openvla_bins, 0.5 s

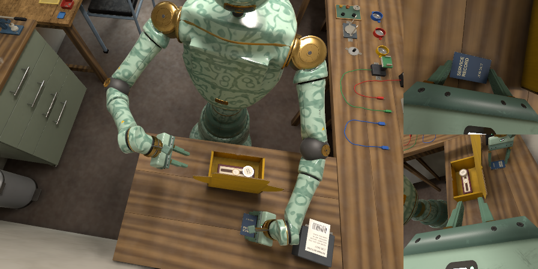R -61 89 849, 72 35 60, -14 92 -37, 34. L 196 367 956, -39 24 89, 25 -90 35, 83. Base. Camera 1893, -3 -37 -93

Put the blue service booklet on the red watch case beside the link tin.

128 128 128 128 128 128 78 128 119 107 127 129 128 179 128 128 128
